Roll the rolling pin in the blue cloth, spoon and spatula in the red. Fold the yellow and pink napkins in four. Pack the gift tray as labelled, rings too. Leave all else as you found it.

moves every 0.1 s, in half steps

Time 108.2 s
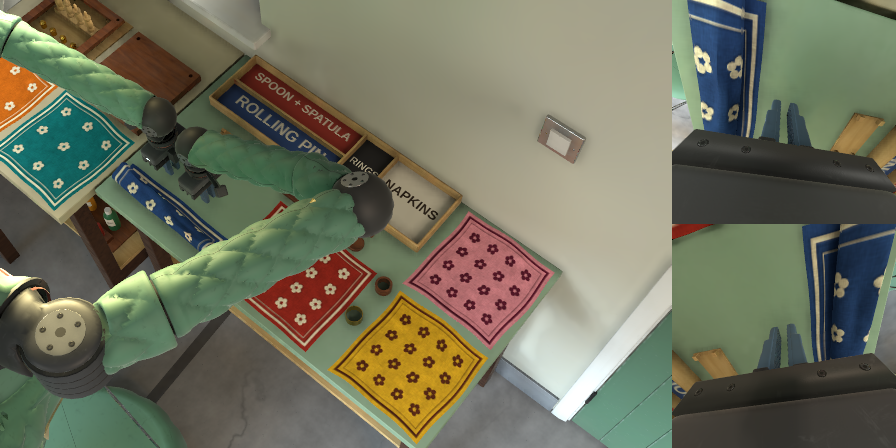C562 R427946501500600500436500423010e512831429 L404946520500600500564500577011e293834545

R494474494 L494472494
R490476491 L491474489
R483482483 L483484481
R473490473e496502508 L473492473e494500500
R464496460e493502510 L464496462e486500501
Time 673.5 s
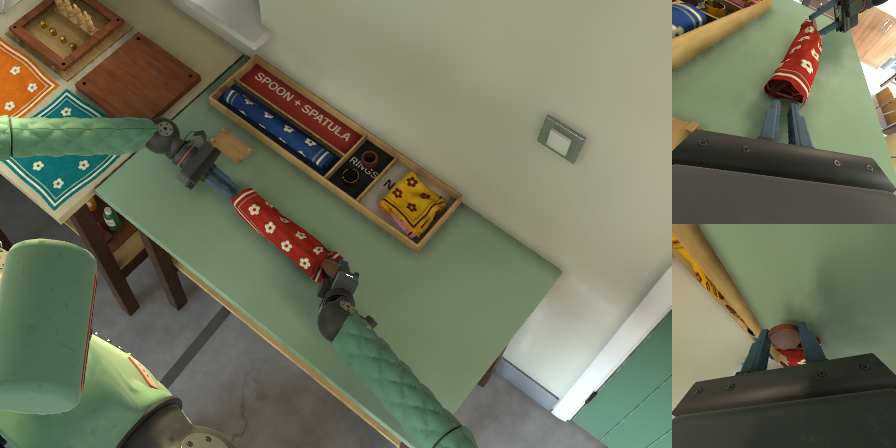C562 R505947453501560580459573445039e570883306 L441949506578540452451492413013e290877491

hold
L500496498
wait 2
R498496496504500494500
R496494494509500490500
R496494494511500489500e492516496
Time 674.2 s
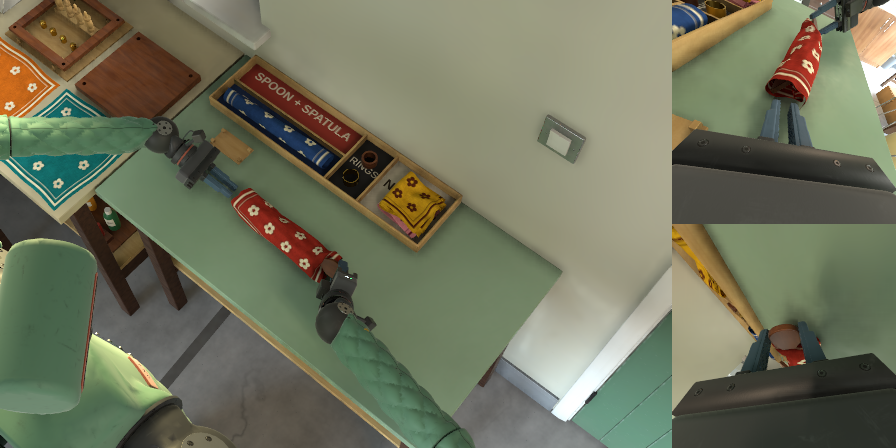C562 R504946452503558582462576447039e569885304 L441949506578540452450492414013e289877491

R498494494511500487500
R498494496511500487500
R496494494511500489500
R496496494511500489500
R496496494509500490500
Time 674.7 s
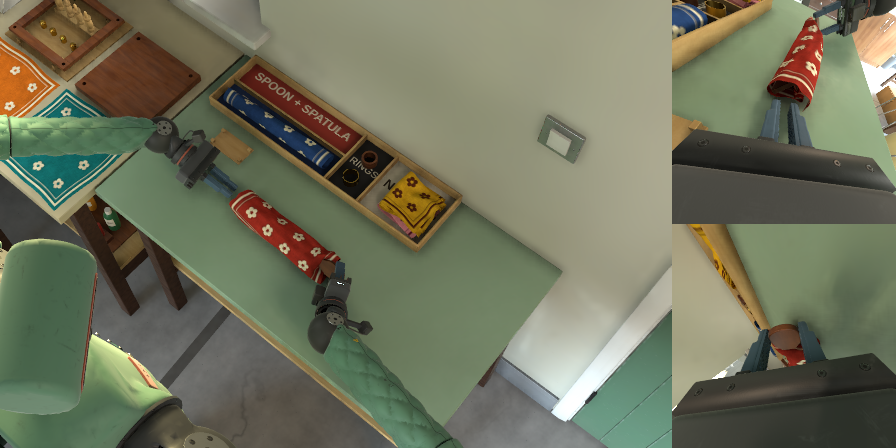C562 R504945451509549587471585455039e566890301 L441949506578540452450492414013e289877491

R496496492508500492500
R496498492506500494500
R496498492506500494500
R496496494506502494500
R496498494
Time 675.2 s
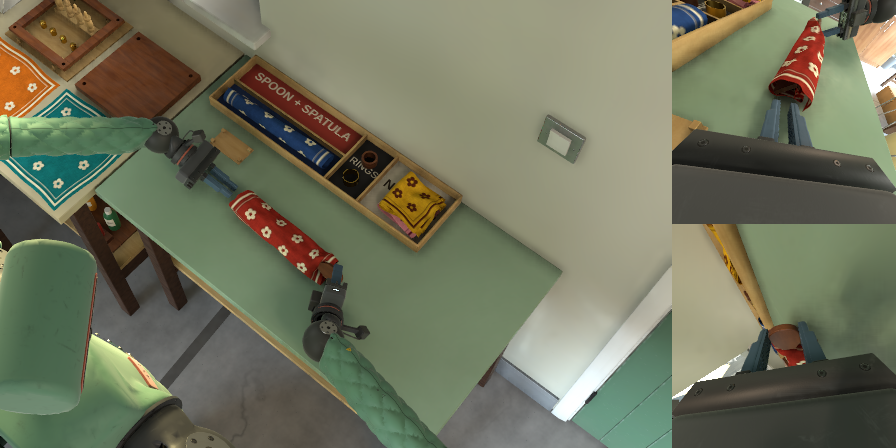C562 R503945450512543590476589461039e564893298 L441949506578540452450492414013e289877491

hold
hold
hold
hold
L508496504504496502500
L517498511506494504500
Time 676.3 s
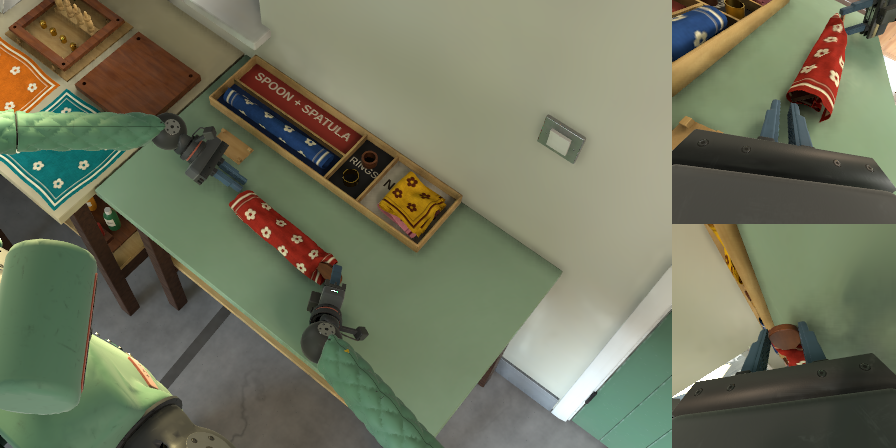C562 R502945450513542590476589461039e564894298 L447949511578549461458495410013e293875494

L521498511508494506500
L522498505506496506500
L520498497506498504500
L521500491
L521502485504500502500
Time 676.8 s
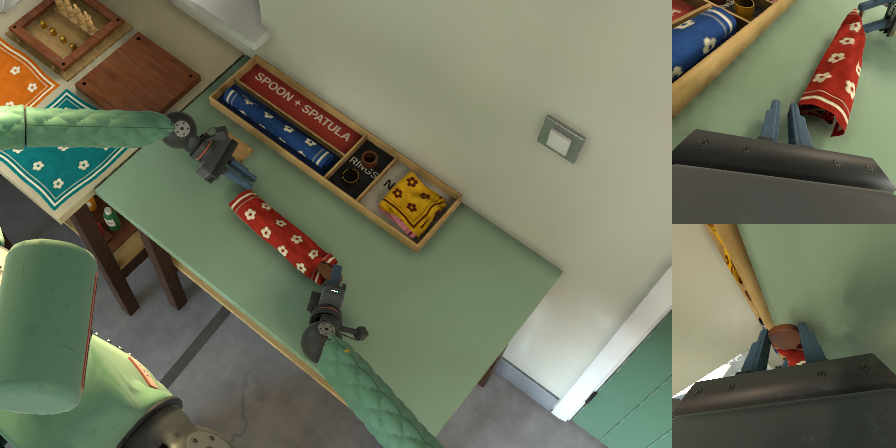C562 R502945450513542590476589461039e564894298 L453950512577554466461498408013e298874497

L521500483
L523500483504502502500
L521502481504502502500
L521500483e528504510
L509498486502502500500
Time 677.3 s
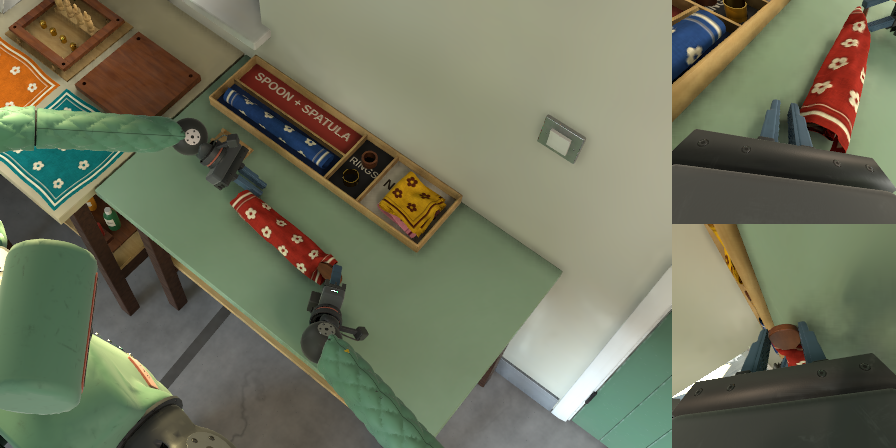C562 R502945450513542590476589461039e564894298 L459951508576556467460500408013e302875499

L497498486
L491498485500502500500
L491496487500504500500
R498498496 L491496487
R496498494 L491496487500504500500
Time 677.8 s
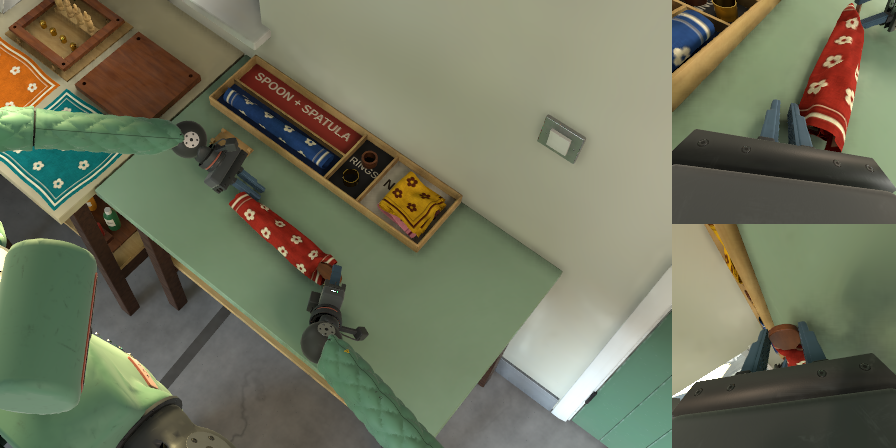C562 R502945450512542590476589461039e564894298 L457951505575557465457500409012e301874498

R495498490 L491496487
R495498490500500500500 L493496488500502500500
R493498490 L493498488500504500500
R493498490 L493498488
R495498490 L493496488500504502500
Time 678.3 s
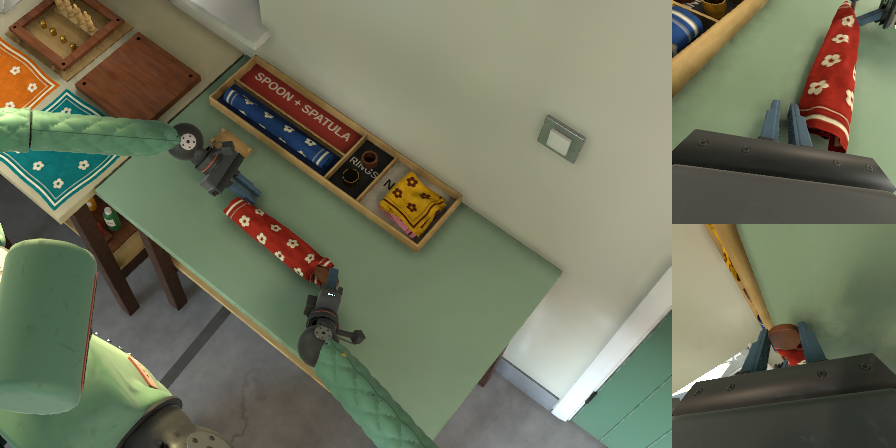C562 R500945448512542590476589461039e563894297 L455951502574556463455500411012e299874498

R495498490 L491496487
R493498490 L491496487500502500500
R493498488 L491498487500504500500
R495496490 L491498487
R495496490 L491498487502502500500
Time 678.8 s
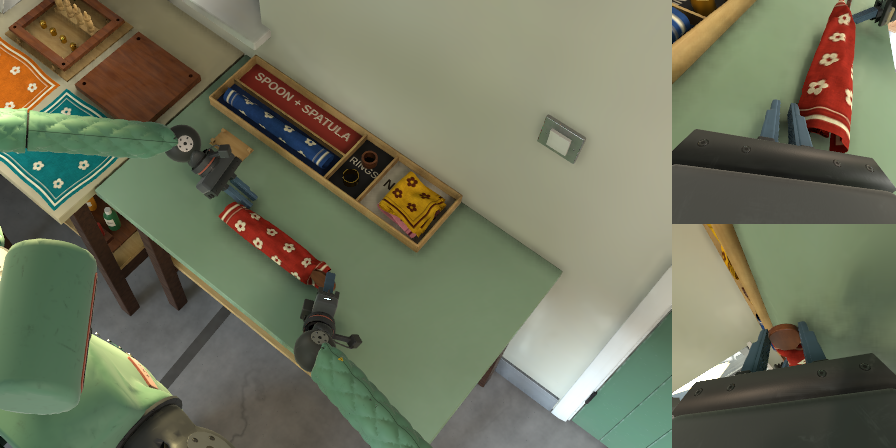C562 R498945445512542590476589461039e563895295 L453951499572557460452500412012e298873497

R493498490500498500500 L491496487502504500500
R495498490 L493496488500504500500
hold
R498498496
hold
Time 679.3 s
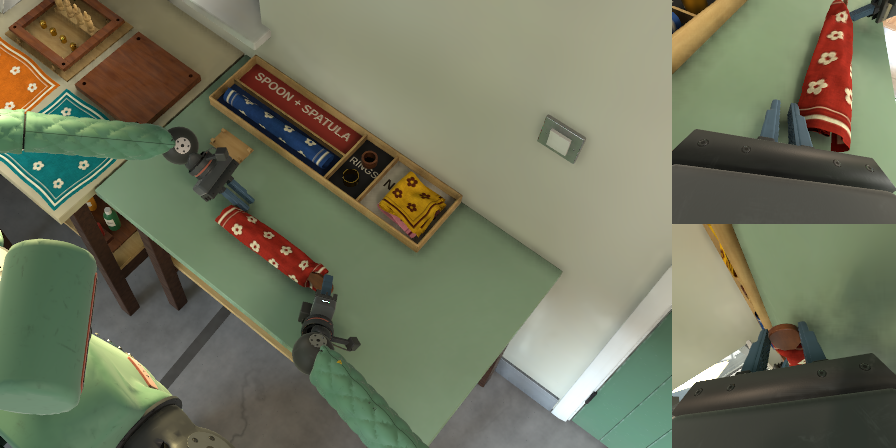C562 R497945444511543590476589461039e563895294 L451951498571557459450500413013e297873497

R500498498
hold
L500488500506504500500
L500478504510506501500
L500474508510508501500
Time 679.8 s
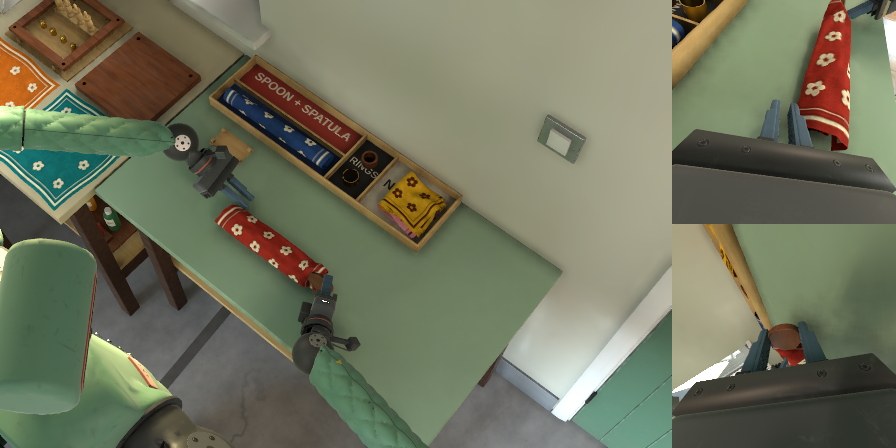C562 R497945444511543590476589461039e562895294 L451948499570559460448504415013e296871497

L500476508510508503500
L502476508512508503500
L502476506512508501503
L502474502516512499500
L500476498520516499505
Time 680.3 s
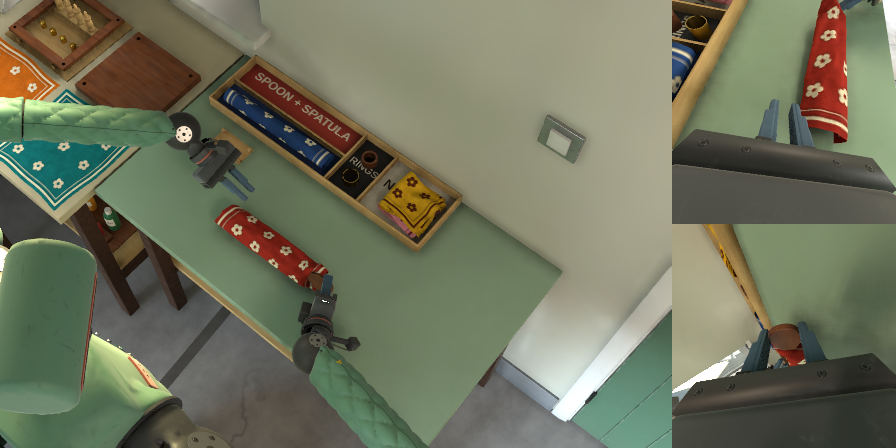C562 R497945444511543590476589461039e563895294 L451942501566564461440514421019e297868499

L500474496522520499500
L500474494524524497503e517488513
Re503498510 L500478492524526497500
L502476492524526497504
L502476492524526497500
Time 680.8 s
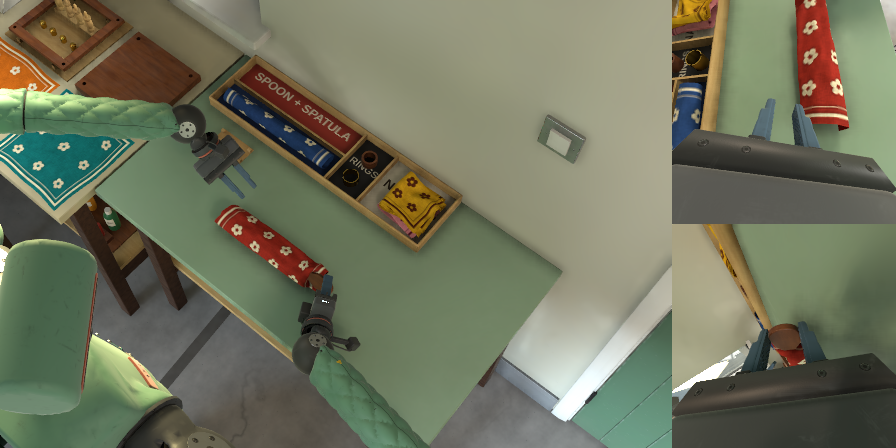C562 R497945444511543590476589461039e563894295 L452936499558572462424531443025e299864502

L500476492524526497503
L501478490522526499500
L502476492522528499504
L503482490522528497500
L505486486520528497505
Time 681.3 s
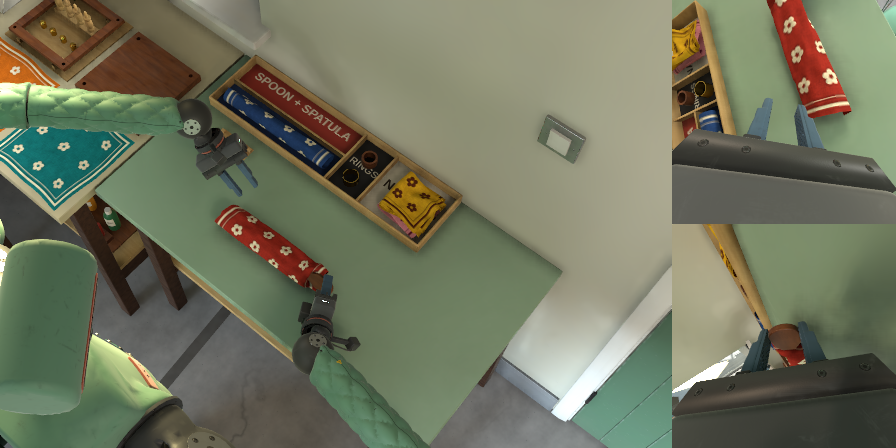C562 R497945444511543590476589461039e563894295 L452932498550579464414542472038e301862504

L507490482520528497500
L509494482520530499504
L507496480520530499500
L507494482518530497505e529500512
L507494482516530497500e531498512
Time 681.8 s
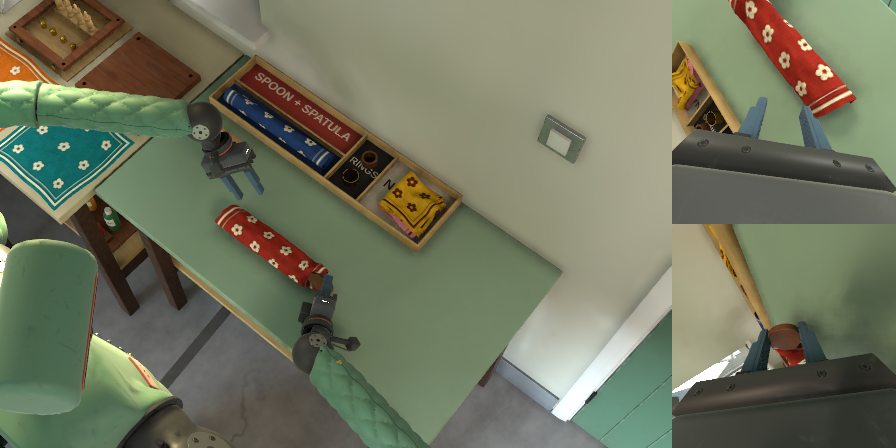C562 R497945444511543590476589461039e563894295 L454931494542584466412546505046e306861506

L509494480516530499504
L507496480518530499500
L507496482518532499505
L507494482516532499500
L509494482514530499500
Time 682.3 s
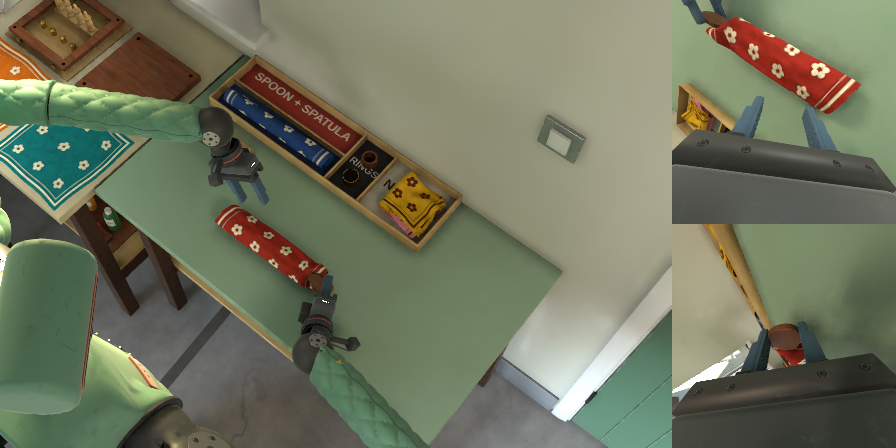C562 R497945444511543590476589461039e563894295 L456930489534589468419544538055e313861508

L505496488508518498500
hold
hold
hold
L502496492506514500504
L507494484512528499509
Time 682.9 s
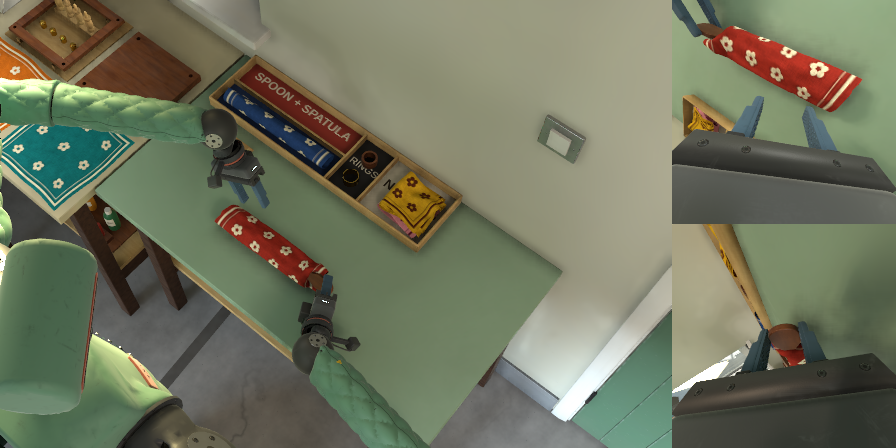C562 R497945444511543590476589461039e563894295 L457930488531590469423543547059e315862509

L509494480514532499500
L509496480514534501504
L507496482512534501500
L507494482510534499505e536498510
L507494482510534499500e536496510
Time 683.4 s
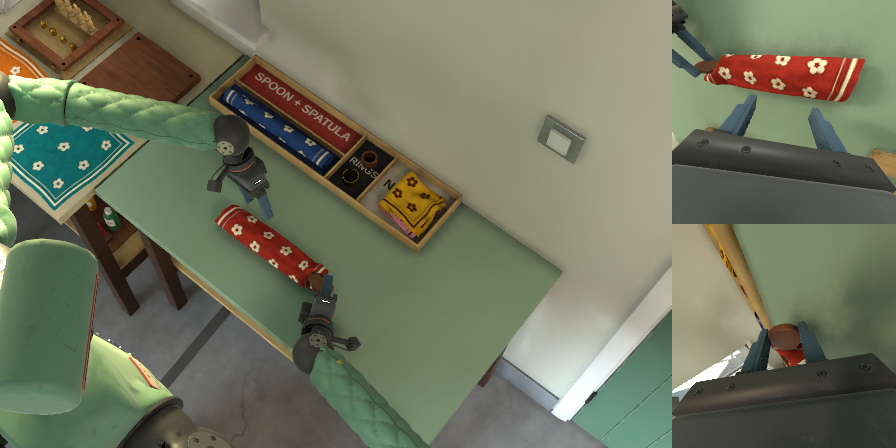C562 R497945444511543590476589461039e563894295 L459929483522593471443537574073e323861511

L507494482512534501504
L507496480512534501500
L507496482510534501503
L507496484508534500500
L507496484508534500500
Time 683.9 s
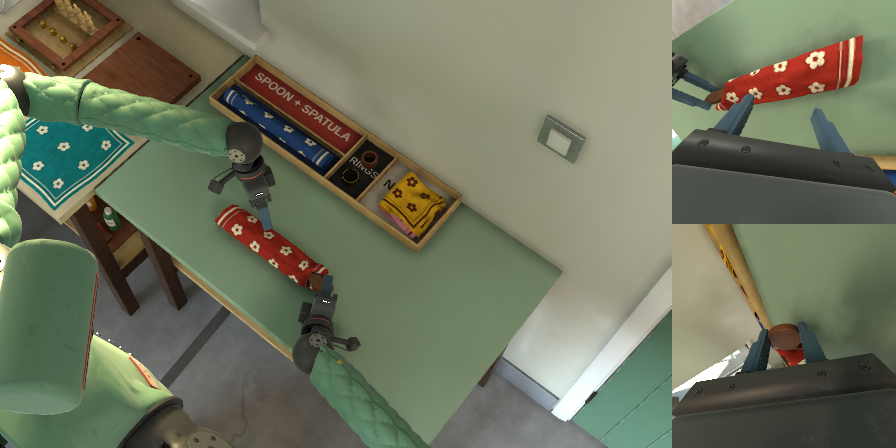C562 R497945444511543590476589461039e563894295 L462929479513596474470529591080e331861513

L507500484506532500500
L507502486506530500504
L507502488506530500500
L505502488504530500500e534496506
L505502488504530500500
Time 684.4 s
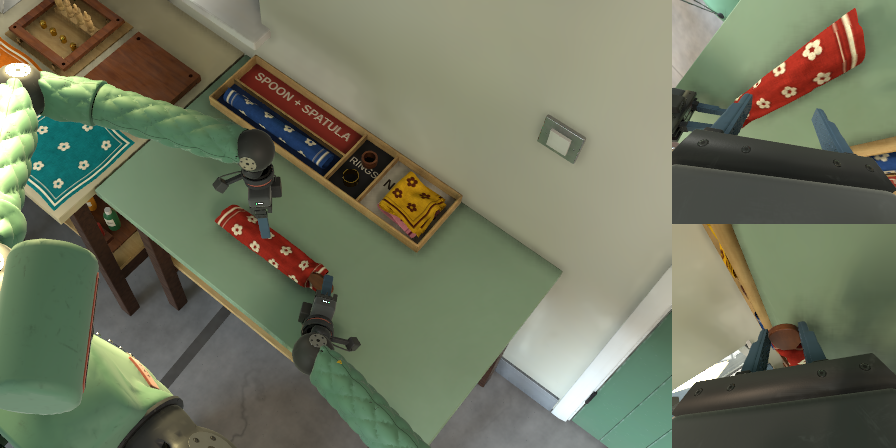C562 R497945444511543590476589461039e563894295 L463930476505597476498524597084e338861514

L507500488504530500504
L507502488504530502500
L507502486504530502500
L507502486504530502500
L505502488502530500504
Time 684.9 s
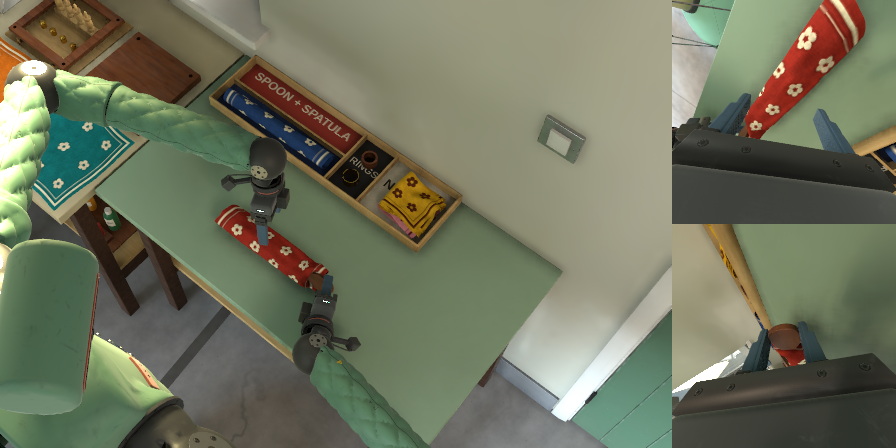C562 R497945444511543590476589461039e563894295 L466931473498598479526521594088e346860515

L505502490502530500500
L505502488502530502500
L507502488502532502500
L507502488502530502504
L507502486500530502500
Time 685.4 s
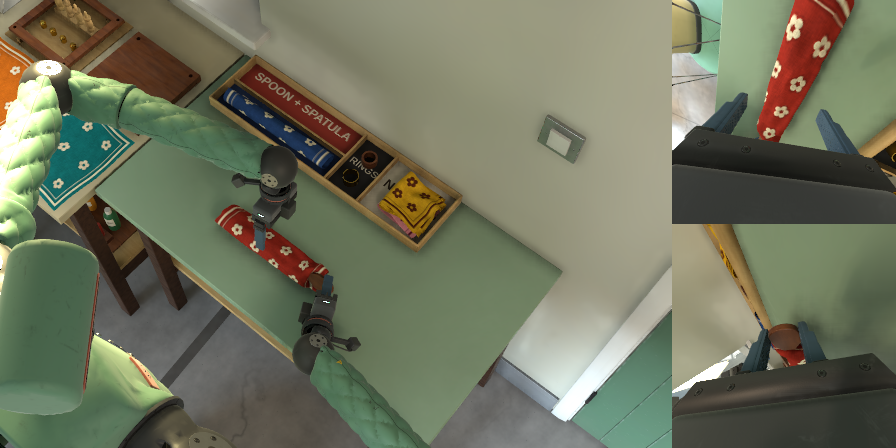C562 R497945444511543590476589461039e563894295 L468933470491598482552520583096e353861516

L505502488500528502500e532494502
L500500494500516502500e524494501
L500498498500506500500
hold
hold
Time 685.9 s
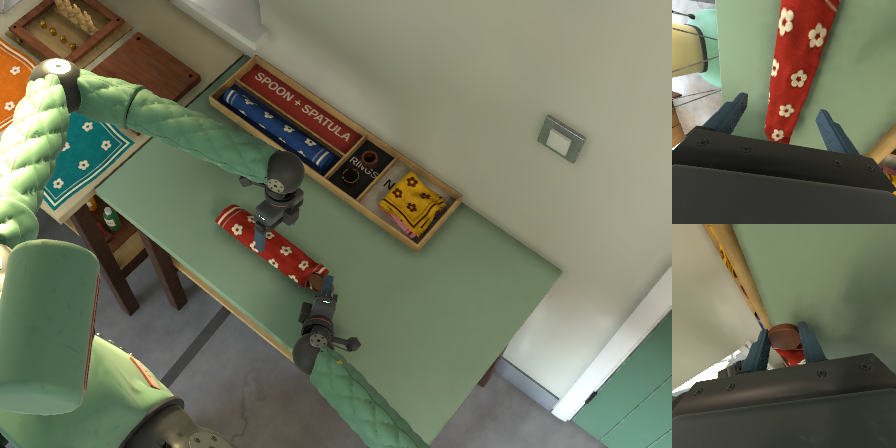C562 R497945444511543590476589461039e563894295 L469933469487598484563521575096e357860516

hold
hold
hold
L496498500
hold
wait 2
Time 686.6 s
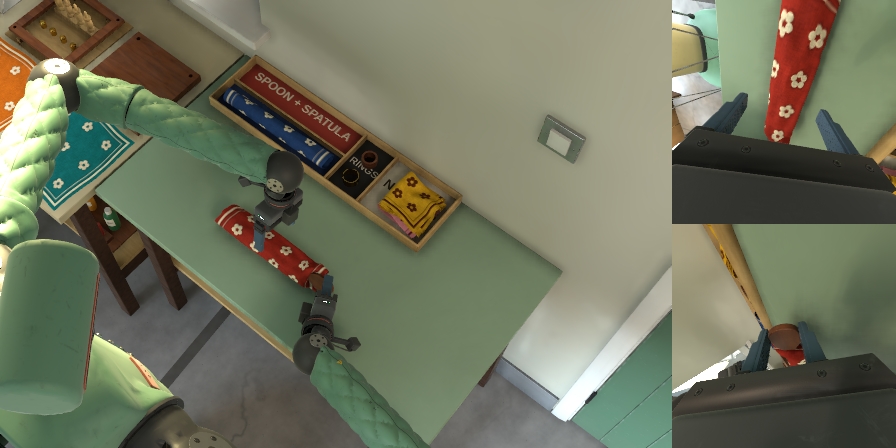C562 R497945444511543590476589461039e563894295 L468933469487598484563521575096e357860516

L500506498502500498500
L500514496504500496497
L498516494504500496500
L498516496504500496500
L498518496504500496500
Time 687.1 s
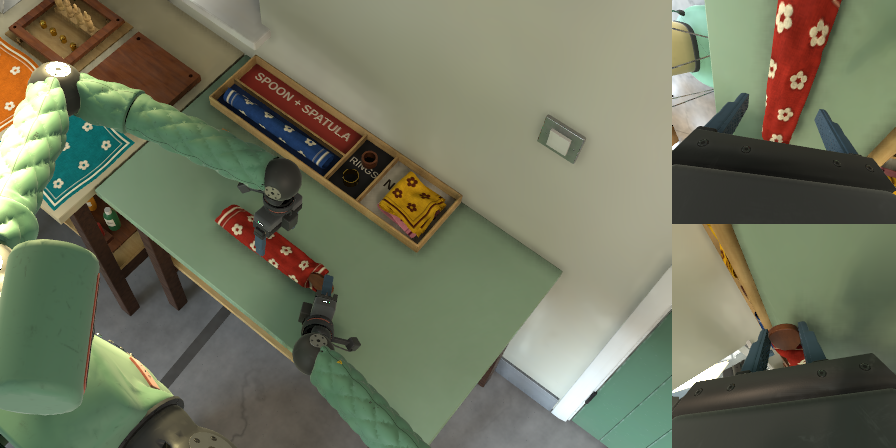C562 R497945444511543590476589461039e563894295 L469938468490599487563516576093e356861515

L498518496506500496500
L498518496506500496500
L498518496504500496500
L498518496504500496500
L498518496504500496497
